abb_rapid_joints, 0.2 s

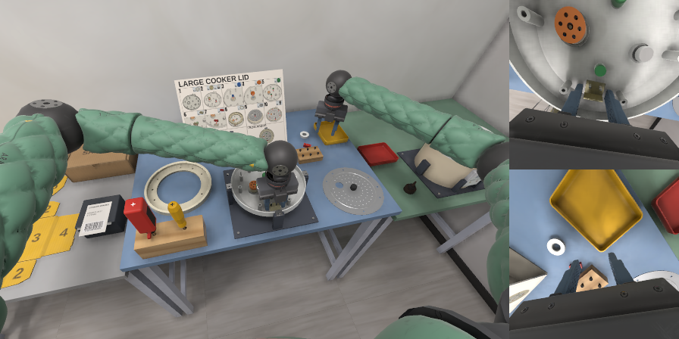R joints 58 52 -62 86 70 -90 58, 845 -435 76, 0 0 -100, -48 -88 0, 52. L joints 80 14 -104 115 -106 79 -74, 531 -148 70, 0 0 -100, 5 -100 0, 41. Torso joints 781. Base. Head -10 48. Camera 143 -19 688, 66 -11 -75, -17 -99 0
T_ROB_R: MoveAbsJ [57.9,52.0,-62.3,86.4,70.5,-89.8,58.4], vmax, fine, tool0;
T_ROB_R: g_MoveTo 51.7;
T_ROB_L: MoveAbsJ [80.3,14.3,-103.5,114.7,-106.0,79.5,-74.4], vmax, fine, tool0;
T_ROB_L: g_MoveTo 40.8;
Set_torso [781.4];
Set_base [0.0,0.0,0.0];
Set_head [-9.7,47.6];

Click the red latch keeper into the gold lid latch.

T_ROB_L: MoveAbsJ [81.4,14.5,-102.5,115.4,-104.6,80.3,-74.2], vmax, fine, tool0;
T_ROB_L: g_MoveTo 47.8;
Set_base [0.1,-0.1,0.0];
